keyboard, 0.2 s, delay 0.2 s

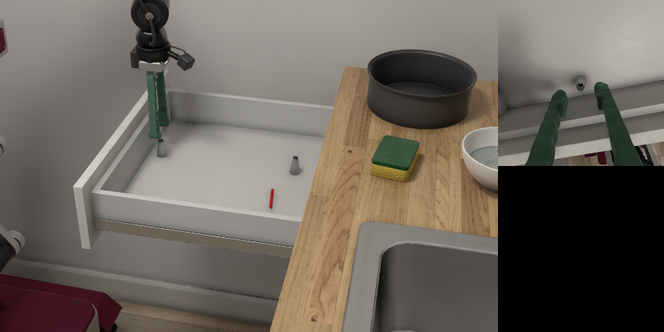R -187 779 1379, 0 100 0, -22 0 -98, 38. Camera 1613, 0 54 84, 100 0 0

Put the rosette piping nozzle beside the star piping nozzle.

> d1 f13 s1
